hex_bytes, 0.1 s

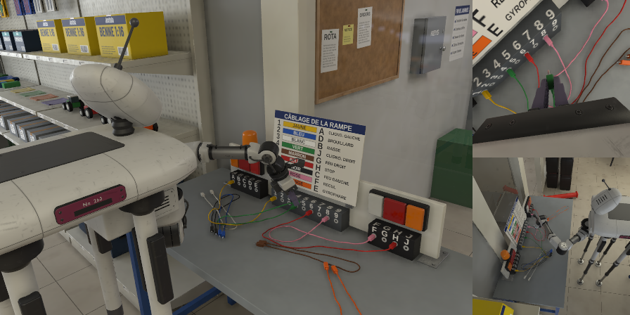R 173 664 1288, 41 91 12, 27 0 -96, 12. Base. Camera 800, -2 35 94, 100 6 0

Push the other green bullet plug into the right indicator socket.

87E8F283683080F7CDFFF800800800
